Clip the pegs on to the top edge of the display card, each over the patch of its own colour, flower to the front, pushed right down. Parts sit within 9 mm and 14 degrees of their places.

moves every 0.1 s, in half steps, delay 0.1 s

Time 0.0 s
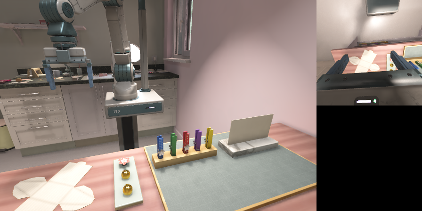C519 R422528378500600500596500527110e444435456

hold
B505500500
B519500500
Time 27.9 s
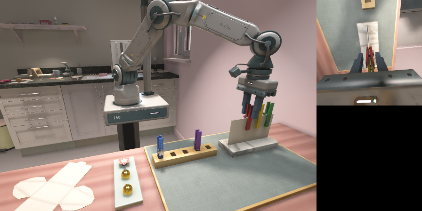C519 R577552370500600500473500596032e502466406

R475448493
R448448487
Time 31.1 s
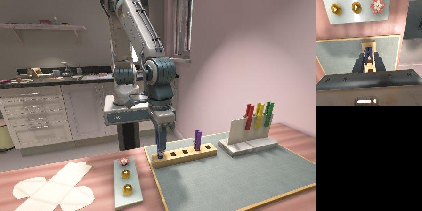C519 R498569350500600500470500595025e461451402

hold
R500500500500500500497
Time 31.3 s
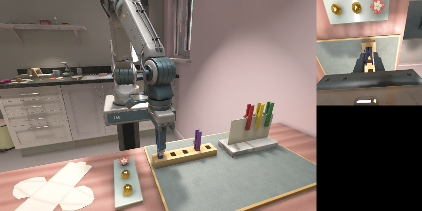C519 R498569350500600500470500595022e461451402

hold
R500500500500500500497
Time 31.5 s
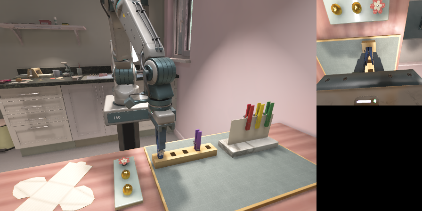C519 R498569350500600500470500595019e461451402

hold
hold
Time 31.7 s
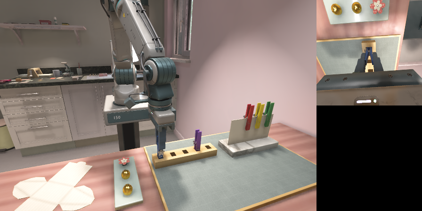C519 R498569350500600500470500595017e461451402

hold
R500482500
R500462500
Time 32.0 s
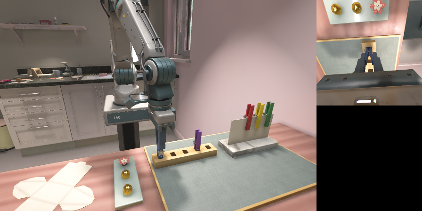C519 R498569350500600500470500595017e461451402

R500436500500502500500
R499418499500510500500
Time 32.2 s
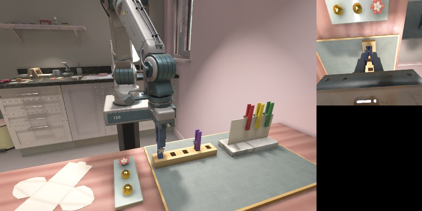C519 R498566350500600500470500595017e461450404

R499406499500532500500
R503402500500556500500
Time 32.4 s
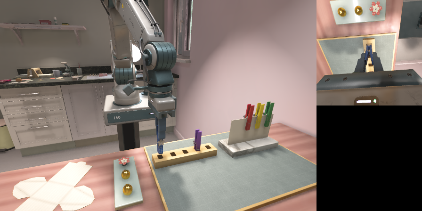C519 R498558350500600500472500596017e460447409

R517404504501582501500
R534414507501600501500
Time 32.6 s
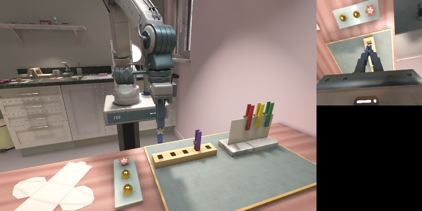C519 R498547350500600499491501600017e460443414

R557438513501610501500
R580462520501612501500
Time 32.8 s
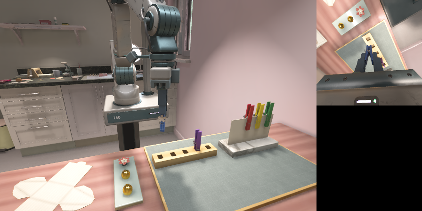C519 R501538351500600500526500597017e462441419

R594486523501614501500
R596500524500614500500
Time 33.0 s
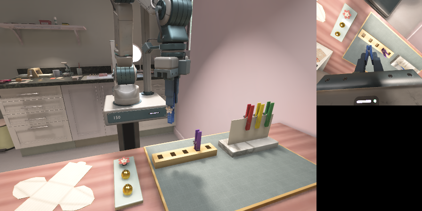C519 R509534353500600500561500579017e466441421

R595506525500614500500
R595506525500614500500
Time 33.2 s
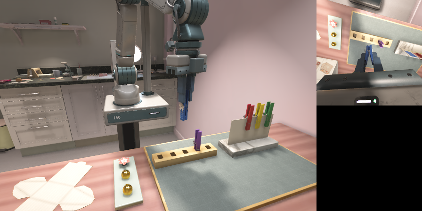C519 R519533355500600500588500548017e471442420

R598506525500614500500
R598506525500614500500
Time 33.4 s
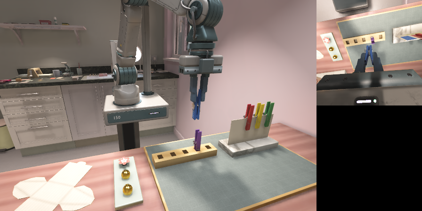C519 R529534358500600500600500510017e477444420

R595506525500614500500
R595506525500614500500
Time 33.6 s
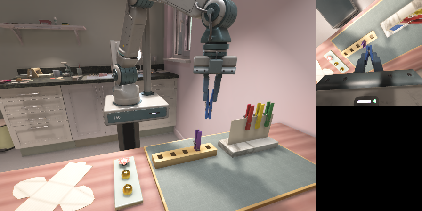C519 R539534360500600500595500470017e483446420

R596506524500608500500
R594506523500598500500e561534502
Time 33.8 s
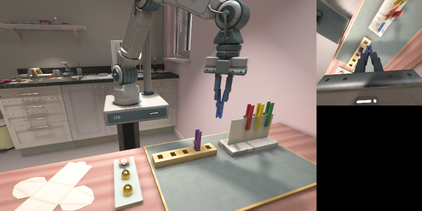C519 R549535363500600500576500434017e490449421

R574506520500572500500
R550504514500546500500
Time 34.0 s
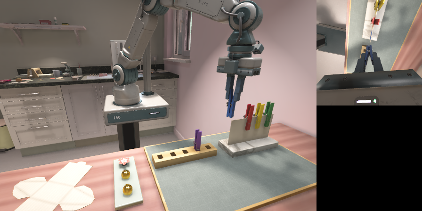C519 R559536365500600500548500412017e497452421

R526500508500522500500
hold
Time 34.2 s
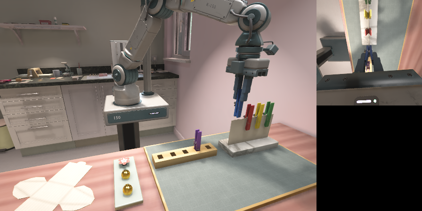C519 R565536367500600500531500405017e501455421

R501500499
R499500499499500499500
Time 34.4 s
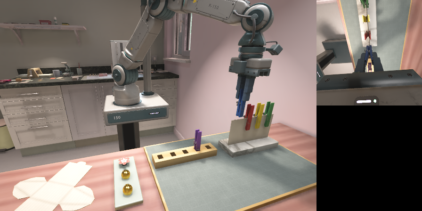C519 R566536367500600500528500404017e502455422

hold
hold
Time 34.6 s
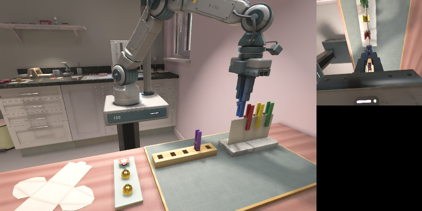C519 R566536367500600500528500404017e502455422

hold
R499500499
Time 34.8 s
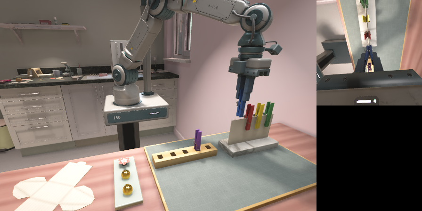C519 R566536367500600500528499404017e502455422

hold
R497500497
hold
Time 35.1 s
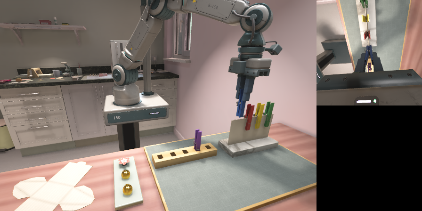C519 R566536367500600500528499404017e502455422

hold
hold
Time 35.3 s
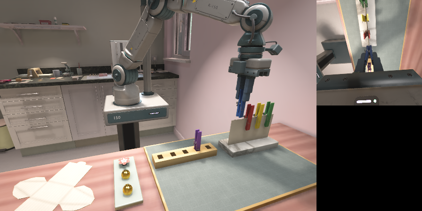C519 R566536367500600500528499404017e502455422

R494506503
R491512502
R493518504
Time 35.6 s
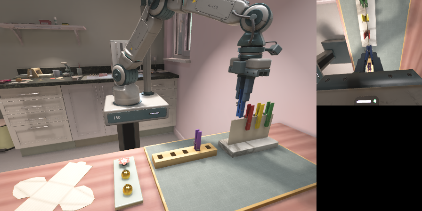C519 R566537367500600500528499404017e501455422

R499522501
R500530500
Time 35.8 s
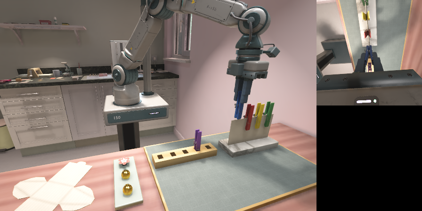C519 R565538367500600500528499404017e501455422

R499538499
R499548501
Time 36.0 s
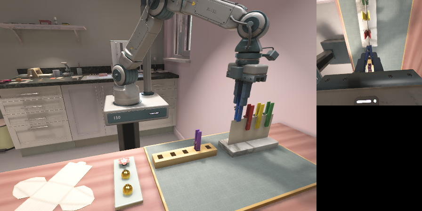C519 R565541367500600499528499404017e502455421

R500556500
R500544500
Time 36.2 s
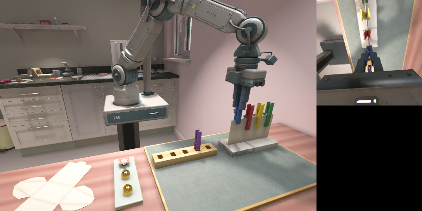C519 R565545367500600499528499404017e503456421

R499532499
hold
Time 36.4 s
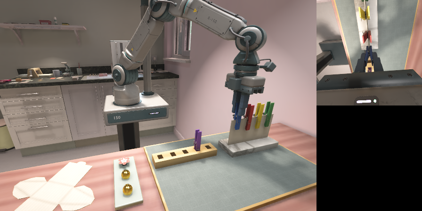C519 R565550367500600499528499404017e504457420

R500510500501502501497
R500504500500502500508
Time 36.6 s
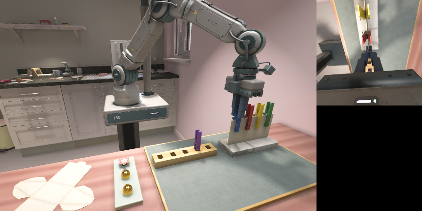C519 R565552367500600500528499404017e504458420

R500504500500500500500
hold
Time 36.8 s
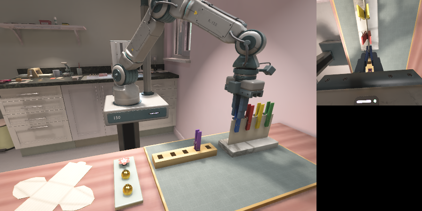C519 R565552367500600500527500404017e504458420

hold
hold
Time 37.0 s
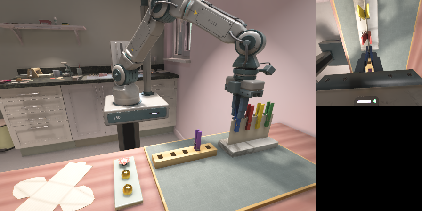C519 R565552367500600500528500404017e504458420

R500504500500500500515
hold
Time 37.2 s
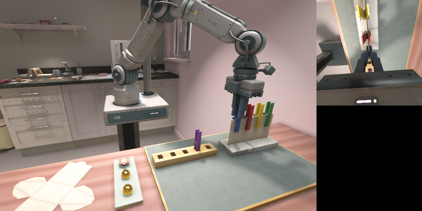C519 R565552367500600500528500404030e504458420

hold
hold
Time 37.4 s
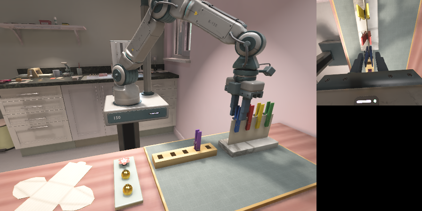C519 R565552367500600500528500404032e504458419

R499490501
R500478500
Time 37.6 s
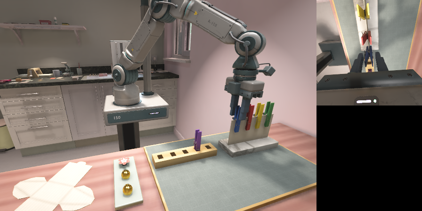C519 R565552367500600500528500404032e504458419

R500454500500500500538
R500430500
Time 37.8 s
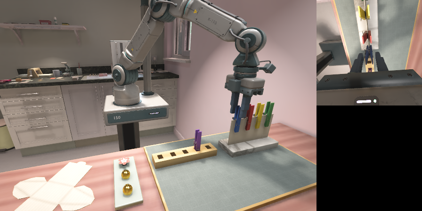C519 R565549367500600500528500404032e504457420

R497412505
R495404515
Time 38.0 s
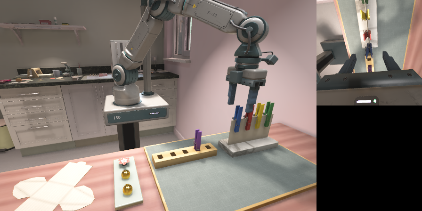C519 R565541367500600500528500404070e502456421

R491408529
R486416542
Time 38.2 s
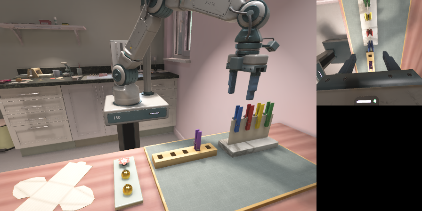C519 R564531369500600500528500404070e500453424

R486434545
R490454536
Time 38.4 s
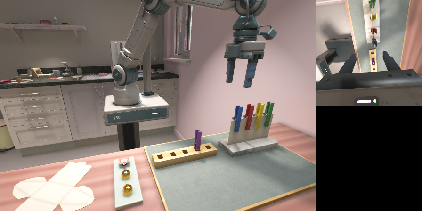C519 R563523374500600499528499404070e497449427

R495476521
R497492508
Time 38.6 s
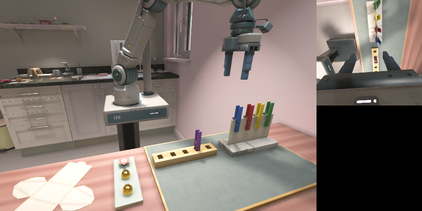C519 R562519377500600499528499404070e494447430

hold
hold
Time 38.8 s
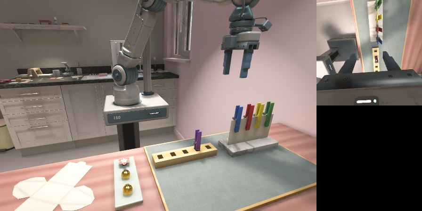C519 R562518378500600500528500404070e493446431

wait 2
R500500500
R501500501
hold
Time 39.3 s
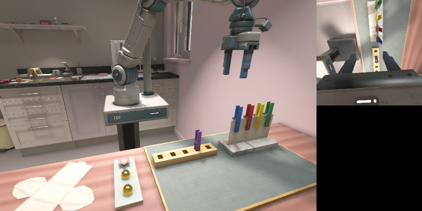C519 R562518378500600500528500404070e493446431

hold
hold
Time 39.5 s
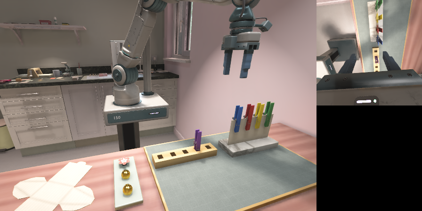C519 R562518378500600500528500404070e493446431

hold
hold
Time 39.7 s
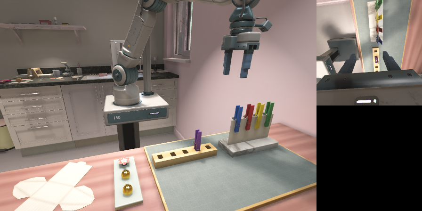C519 R562518378500600500528500404070e493446431

hold
hold
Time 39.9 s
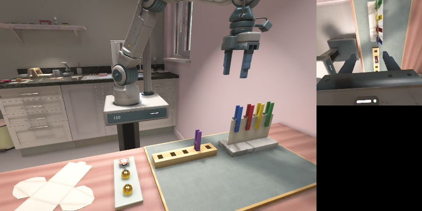C519 R562518378500600500528500404070e493446431

hold
hold
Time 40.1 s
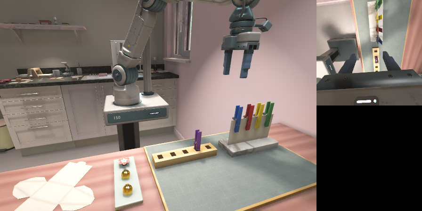C519 R562518378500600500528500404070e493446431

done
